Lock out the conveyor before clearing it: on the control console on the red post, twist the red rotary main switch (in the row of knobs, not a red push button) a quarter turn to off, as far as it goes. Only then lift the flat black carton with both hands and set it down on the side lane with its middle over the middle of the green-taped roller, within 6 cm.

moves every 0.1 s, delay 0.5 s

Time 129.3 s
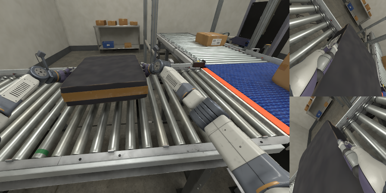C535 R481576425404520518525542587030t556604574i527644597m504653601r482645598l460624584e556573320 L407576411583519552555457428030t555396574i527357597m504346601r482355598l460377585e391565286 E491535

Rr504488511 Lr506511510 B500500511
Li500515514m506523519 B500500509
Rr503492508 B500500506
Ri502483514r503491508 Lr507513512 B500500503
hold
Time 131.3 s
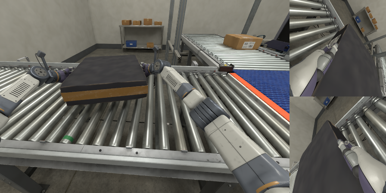C535 R481576425404520518525542587030t556604574i527643597m504654602r482644598l460624584e556573319 L407576411583519552555457428030t555396574i527357597m504346602r482356598l460377585e391565285 E491535

Rr503491510 Li499514513 B500500507
Rm506477519 B500500504
Rr503492509 B500500502
Rr503492508 B500500503
Rr504490509 B500500507
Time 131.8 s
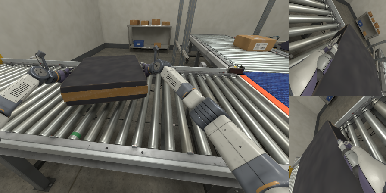C535 R481576425404520518525542587029t556604574i527643597m504653602r482644598l460624584e555573320 L407576411583519552555457428030t555396574i527357597m504346602r482355597l460377585e391565285 E491535

Ri502482516m506477519 Li500514513m507524519 B500500512
Rr503492508 B500500514
B500500514
B500500512
B500500508
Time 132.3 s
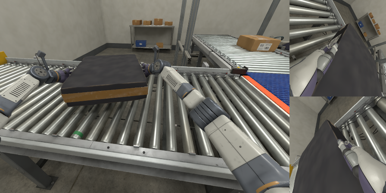C535 R481576425404520518525542587029t556604574i527643597m504653602r482645598l460624584e555573320 L407576411583519552555457428030t555396574i527357597m504346602r482355597l460377585e391565285 E491535

hold
hold
Rm506477520 Lm507524520
hold
Ri502482516
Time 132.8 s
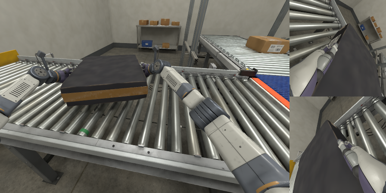C535 R481576425404520518525542587029t556604574i527644597m504653602r482645598l460624584e555573320 L407576411583519552555457428030t555396574i527357597m504346601r482355597l460377585e391565285 E491535

hold
R475491484m506478519 L532492498m506525520
R476496485 L532497498
R476505485 L532507499
R476512486 L532514499
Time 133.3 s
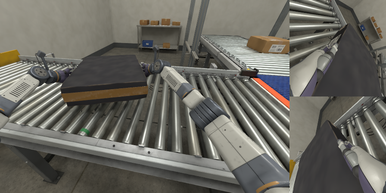C535 R481576425404520518525542587030t556604574i527644597m504654602r482645597l460624584e555573320 L407576411583519552555457428030t555396574i527357597m504346601r482355597l460377585e391565285 E491535

R476517486 L533519499
R476518487 L533519500
R475514486i502481516 L532516499
R475510485 L532511498m507525520
R475504484m506478518 L532505498
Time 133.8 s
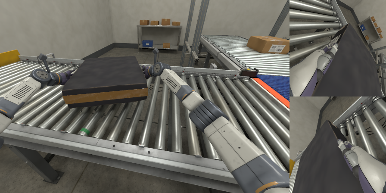C535 R481581426404520518525542587030t556604574i527644596m504654601r482645597l460624584e555575320 L407581411583519552555457428030t555396574i527357597m504346601r482355597l460377585e391567285 E491535

R475501484 L532501498
R475499484m506478518 L532499498i500513513
R475498484m506478518 L533499497
R475496483i501482515 L532497497m506526521r506512511
R475497484 L532497498i499513512
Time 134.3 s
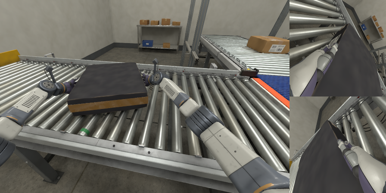C535 R482594426404520518525542587030t556604574i527644597m504654602r482645597l460624584e552581318 L407595412583519552555457428030t555396574i527357597m504346602r482355598l460377585e394575286 E491535

Rr501492508 Li498514513
Ri498482515m503478518r500492507 Li497513512r503511510
Rm502478518r499493507 Lm503525520
Li496513512r502511510
Ri497482516m501478518r499493507 Lm502525520
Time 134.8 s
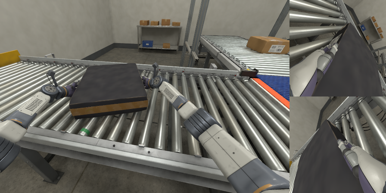C535 R482598427404519519525540588029t556604574i529643597m507653602r485645598l460624584e551584318 L407599412583519553556459428030t555396574i529357597m507347602r485355598l460377585e396578287 E491535

R477494485r499493507 L530494498r501511510
R480495486r498493507 L527495498i496513512m502525520
R487496487i497483515m502479518 L521495496
R495496488m501479518 L512496494i496512511r501511510
R504496489m501480517r499495506 L503495492i496511510m502523518
R513495490 L495494489
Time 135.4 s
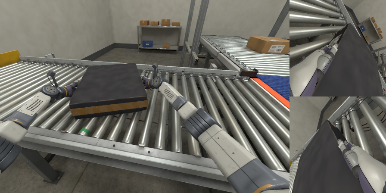C535 R482599427404519519525539589029t556604574i528643597m506653602r484644598l460624584e550584318 L407599412583519553556460427030t555396574i528357597m506347602r484356598l460377585e396578287 E491535

R519491489i497487511m501483513r499497503 L489490484i496505504m502521515
R524483484i497491507r500503496e534508496 L486482477i497501501m502517512r501502502e476497482
R524474477i499497502m500491506r500506493 L486473470i501496496m501512508r499493494
R521467471i501510492m499501499 L491466465i503492493r498491492
R517462467i502514488m498514489r500504496 L496461463i503491492m498488492r498491491
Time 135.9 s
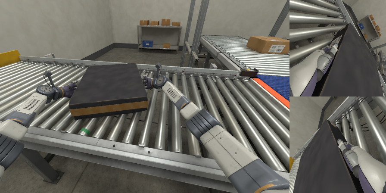C535 R486598426403518515521540589023t556604574i527636604m506647609r482639604l460624584e553584318 L404599411585518549552459425022t555396574i527364604m505354610r484363605l460377585e398578288 E491535

R514460465i502512489m498516487 L499459462i502493494m498482487r499494494
R514459465i501507493m499513489 L500459462i501497496m498483487
R513459467i501505495m500509491 L500460463m499490491
R512464472m500506494e527490492 L500466469i500498497m499492492
R508474479 L500475478i500498497
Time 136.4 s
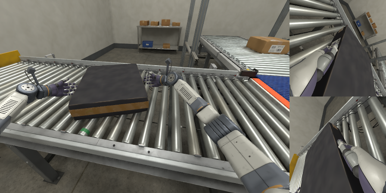C535 R496587416402516510516541590014t556604574i525632608m506634619r482644599l460624584e570588315 L398587398588515545547459422015t555396574i525362602m507371622r483360602l460377585e384576278 E491535

R505485488 L501485487
R502494496 L500494495
hold
hold
hold
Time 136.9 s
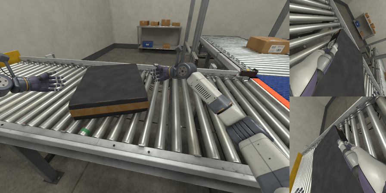C535 R503568400402515510515541590029t556604574i527643597m504653602r482645597l460624584e587586311 L398568381588515545547458422028t555396574i526358599m504349604r483355597l460377585e369569259 E491535

hold
hold
R499500500
hold
hold
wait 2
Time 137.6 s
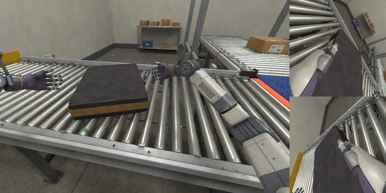C535 R504565398402515509515541590029t556604574i527643597m504654602r482645597l460624584e590585310 L398565378588515544546458422028t555396574i526359600m504347603r483355597l460377585e367568256 E491535

hold
hold
hold
hold
hold
hold
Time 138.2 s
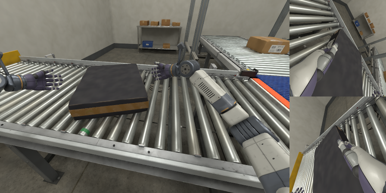C535 R503565398402515509515541590029t556604574i527643597m504654602r482645597l460624584e590585310 L398565378588515544546458422028t555396574i526359600m504347603r483355597l460377585e367568256 E491535

hold
hold
hold
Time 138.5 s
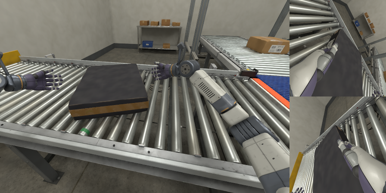C535 R503565398402515509515541590029t556604574i527643597m504654602r482645597l460624584e590585310 L398565378588515544546458422028t555396574i526359600m504347603r483355597l460377585e367568256 E491535

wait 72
Li501498497
hold
hold
Li500498497
hold
hold
hold
hold
hold
hold
hold
hold
hold
hold
hold
hold
hold
hold
hold
hold
hold
hold
hold
hold
hold
hold
hold
hold
hold
hold
hold
hold
hold
hold
hold
hold
hold
hold
hold
hold
hold
hold
hold
hold
hold
hold
hold
hold
hold
hold
hold
hold
hold
hold
hold
hold
hold
hold
hold
hold
hold
hold
hold
hold
hold
hold
hold
hold
done
